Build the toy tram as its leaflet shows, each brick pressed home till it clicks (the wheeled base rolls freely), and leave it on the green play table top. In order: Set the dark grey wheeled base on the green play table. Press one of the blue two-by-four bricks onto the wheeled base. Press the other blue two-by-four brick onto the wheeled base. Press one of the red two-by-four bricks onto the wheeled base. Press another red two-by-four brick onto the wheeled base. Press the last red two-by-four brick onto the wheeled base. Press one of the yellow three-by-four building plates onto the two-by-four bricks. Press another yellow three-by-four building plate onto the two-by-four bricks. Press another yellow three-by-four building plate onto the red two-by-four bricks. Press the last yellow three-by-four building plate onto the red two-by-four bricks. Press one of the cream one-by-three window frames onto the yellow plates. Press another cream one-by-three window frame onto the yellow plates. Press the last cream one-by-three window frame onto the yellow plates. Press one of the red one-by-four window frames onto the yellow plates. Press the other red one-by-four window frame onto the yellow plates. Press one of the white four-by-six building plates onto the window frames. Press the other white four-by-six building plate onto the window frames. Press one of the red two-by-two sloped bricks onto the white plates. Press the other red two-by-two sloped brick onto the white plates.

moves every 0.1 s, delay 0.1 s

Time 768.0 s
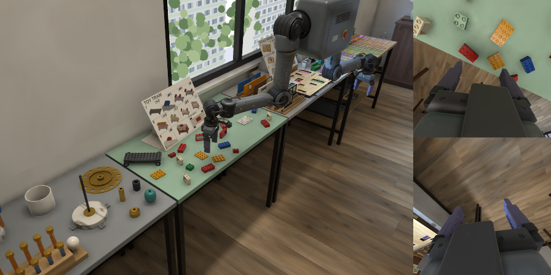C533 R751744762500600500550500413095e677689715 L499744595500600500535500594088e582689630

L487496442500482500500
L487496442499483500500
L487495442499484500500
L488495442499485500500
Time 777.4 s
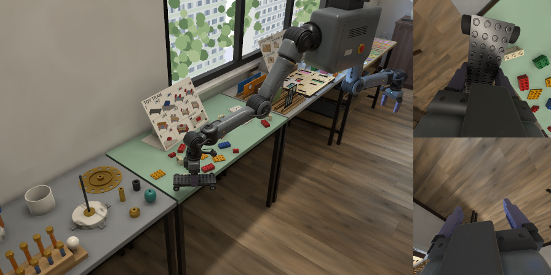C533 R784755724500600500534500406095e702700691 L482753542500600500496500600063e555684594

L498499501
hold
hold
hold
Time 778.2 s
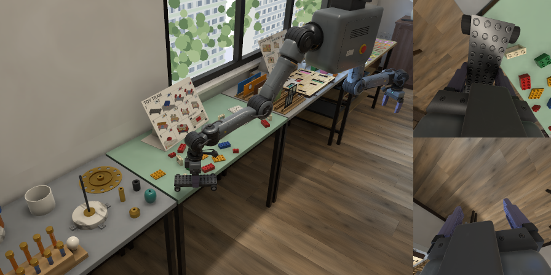C533 R785755724500600500534500406095e703700690 L482753542500600500496500600063e556684593

Le497500504
hold
Le496499505
L504499510500503500500
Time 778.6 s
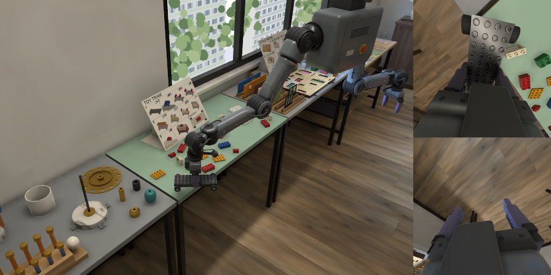C533 R785755724500600500534500406095e703700690 L482753542500600500496500600063e555684594

L509499524500507499500
L517501538499512499500
L523501547500517500500
L527501554501521500500
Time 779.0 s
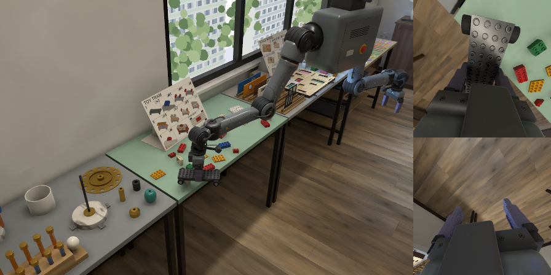C533 R785755724500600500534500406095e703700690 L488753554500600499510501600063e562690601

L528500556501524500500
L528500557500527500500
L527500556500528500500
L528500556500529499500
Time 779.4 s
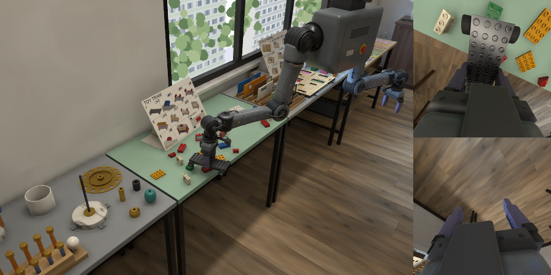C533 R785755724500600500534500406095e703700690 L500753580500600499546501589063e581699614

L528500556500530499500
L527501556501531500500
L527501556501532500500
L528500556500532500500
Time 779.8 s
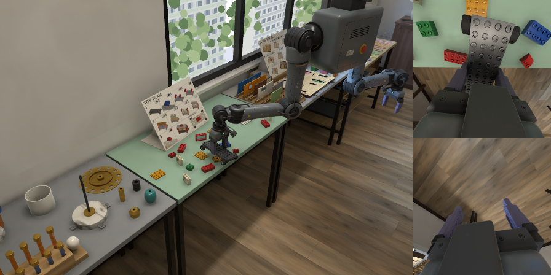C533 R785755724500600500534500406095e703700690 L512753605500600500581500558063e598700623

L528500555500531500500e532496498
L527500555501530499500e527496491
L527500556501530499500e521496484
L527501557500529500500
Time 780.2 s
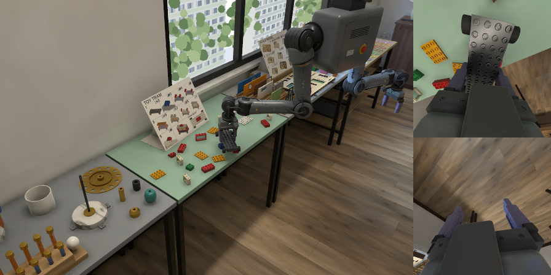C533 R785755724500600500534500406095e703700690 L524753630500600500599500514063e613699622

L527501556500527500500
L527501556501525500500
L526503556501523500500
L524512549500518499500
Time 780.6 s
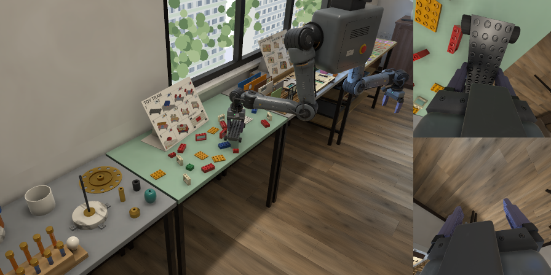C533 R785755724500600500534500406095e703700690 L536753655500600500597500474063e617698614

L520523540500514499500
L511526525500508500500
L503524509
L499518500
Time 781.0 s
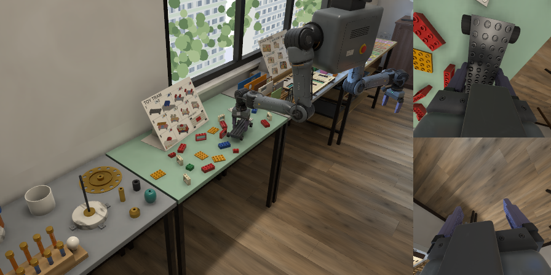C533 R785755724500600500534500406095e703700690 L543763670500600499590500457063e610698610

L499510499501500500500
L499504500
hold
L499500499
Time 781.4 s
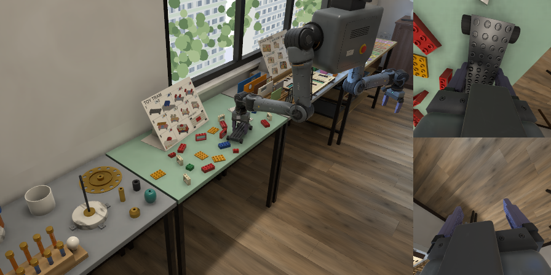C533 R785755724500600500534500406095e703700690 L543767670500600500590500457063e610699611

hold
L500500500500500500517
L500500500
hold
hold
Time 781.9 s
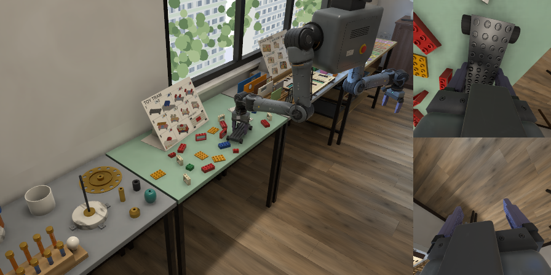C533 R785755724500600500534500406095e703700690 L543767670500600500590500457063e610699610

hold
hold
hold
L500491500
L500481501499500500497
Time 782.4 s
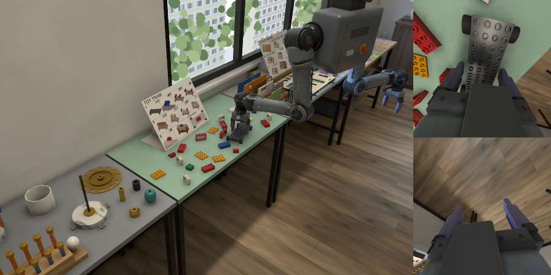C533 R785755724500600500534500406095e703700690 L543767670500600500590500457080e610699610

L505479512499505500500
L512481528500512500500
L518487543500520500500
L522494552500527500500
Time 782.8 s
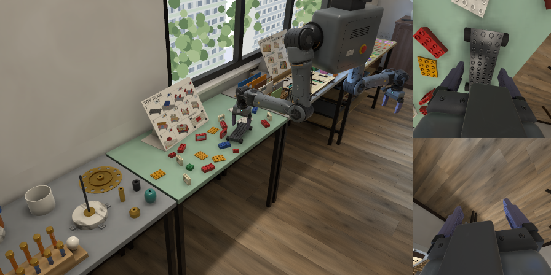C533 R785755724500600500534500406095e703700690 L545758676500600500586500449080e608699611

L524498555500532500500
L525498556500535499500
L525498556500536499500
L524498557501537500500
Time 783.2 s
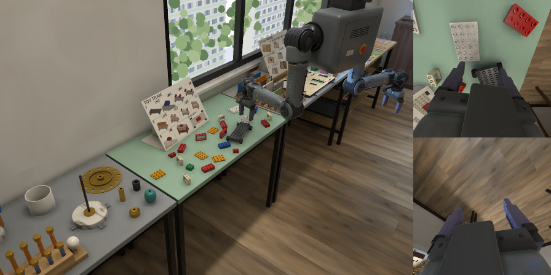C533 R785755724500600500534500406095e703700690 L556757700500600499554499416077e599700621

L524498556501536500500
L524498555501534499500
L524498554500531499500
L522498550500526500500
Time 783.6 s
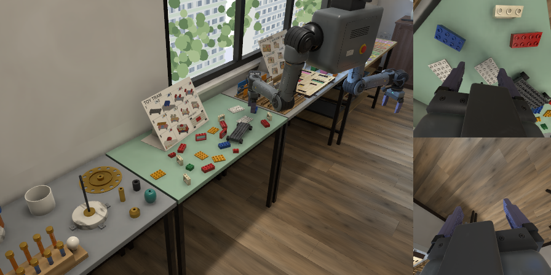C533 R785755724500600500534500406095e703700690 L566756725500600500501500400077e592698640

L516498538501518500500
L510499524501510499500
L506500512500504499500
hold
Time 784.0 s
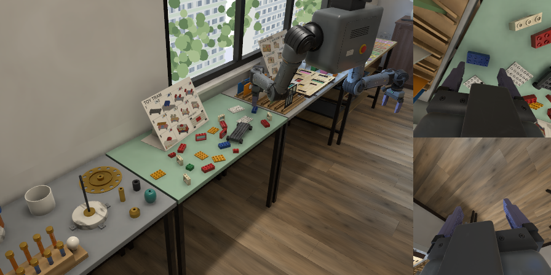C533 R785755724500600500534500406095e703700690 L573755742500600500472500404077e587693655

L500500501501500500500
hold
hold
hold
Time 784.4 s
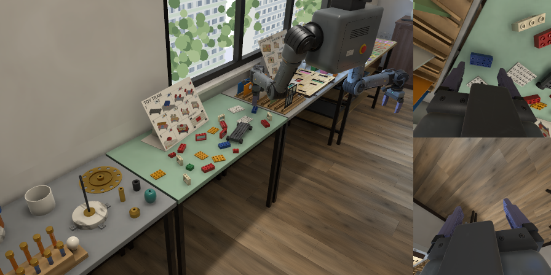C533 R785755724500600500534500406095e703700690 L574755743500600500471500404077e587692656

L500508501
L499516502500501500500
L499521501
L499521501500500500488
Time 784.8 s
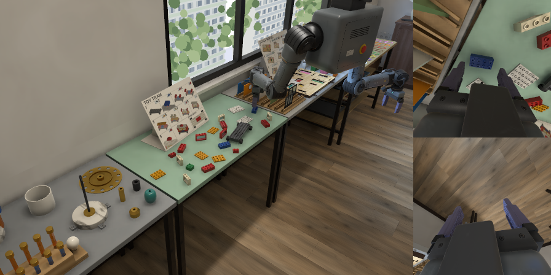C533 R785755724500600500534500406095e703700690 L574759744500600500470500405077e586692657

L500517500
L500511500
hold
L500501500
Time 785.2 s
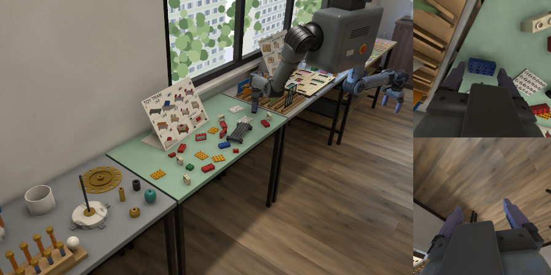C533 R785755724500600500534500406095e703700690 L574766744500600500470500405077e583691658

hold
L500500500500500500460
L500500500500500500460
L500500500500500500490
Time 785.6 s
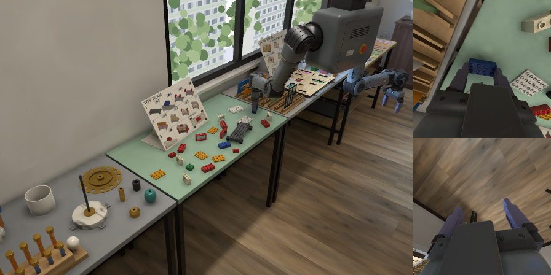C533 R785755724500600500534500406095e703700690 L574767744500600500470500405057e583691658

L500500500500500500490
L500500500500500500490
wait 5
L499488498500499500500
L497476492500497500500
L490473475500489500500
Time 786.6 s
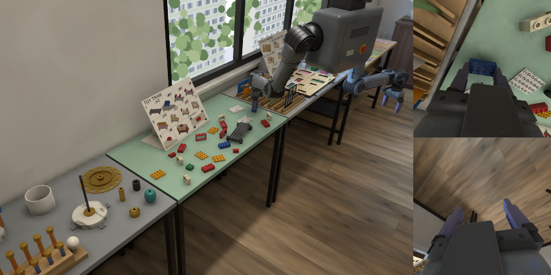C533 R785755724500600500534500406095e703700690 L573763743500600501471500404057e584691657

L483475458499480500500
L477482445499471500500
L475489442499465500500
L474494440499461500500e517509451
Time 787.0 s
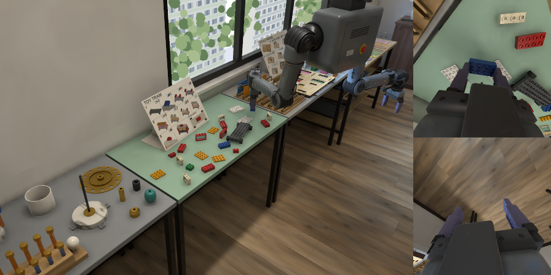C533 R785755724500600500534500406095e703700690 L565753724500600501505501400057e592698643

L475496440499459500500
L476497440499459500500
L475497441499460500500
L475498442500463501500
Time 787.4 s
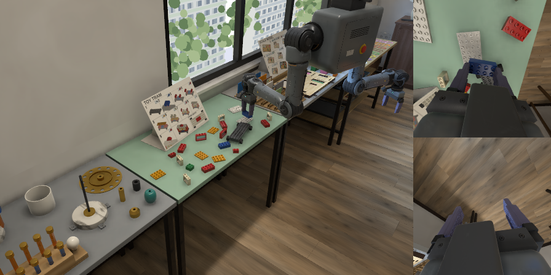C533 R785755724500600500534500406095e703700690 L555751698501600500562500422057e600700623

L476499444500468501500
L481505455499477500500
L488511471499487500500
L494511487500494500500
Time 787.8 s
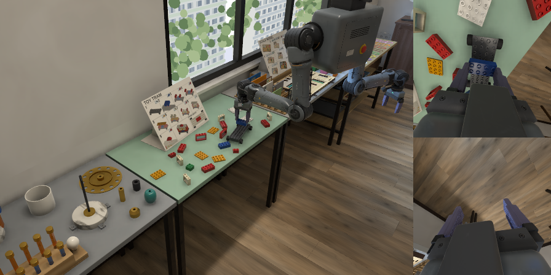C533 R785755723500600500534500406095e703700690 L546752676500600500589500454057e609699612

L498509496
L500507500
L500505501
hold
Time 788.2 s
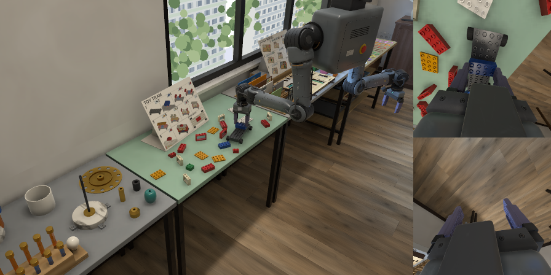C533 R785755724500600500534500406095e703700690 L545756674500600500590500457057e610699611

L500501500
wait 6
L500501499
hold
L500501499
